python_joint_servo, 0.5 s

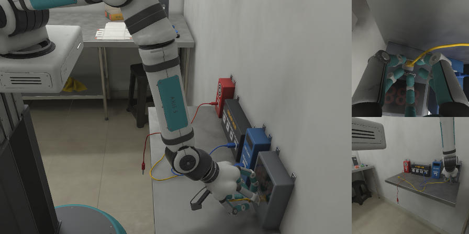R joints 32 65 99 -49 -38 -35, 661 -243 865, 76 7 -64, 34 81 48, 36, tips 0 -28 146, 26 -5 146, 15 20 145, -14 20 145, -20 -8 144. Torso joints 825. Camera 398 -819 1511, 8 83 -55, 100 -6 4
arm.servo_j([0.567, 1.132, 1.733, -0.848, -0.668, -0.618])
arm.gripper.move(0.036)
arm.move_thumb(0.000, -0.028, 0.146)
arm.move_index(0.026, -0.005, 0.146)
arm.move_middle(0.015, 0.020, 0.145)
arm.move_ring(-0.014, 0.020, 0.145)
arm.move_little(-0.020, -0.008, 0.144)
torso.move(0.825)

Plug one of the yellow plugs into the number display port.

arm.servo_j([0.567, 1.122, 1.745, -0.858, -0.670, -0.617])
arm.gripper.move(0.044)
arm.move_thumb(0.000, -0.030, 0.146)
arm.move_index(0.031, -0.011, 0.147)
arm.move_middle(0.017, 0.024, 0.147)
arm.move_ring(-0.018, 0.025, 0.146)
arm.move_little(-0.028, -0.009, 0.147)
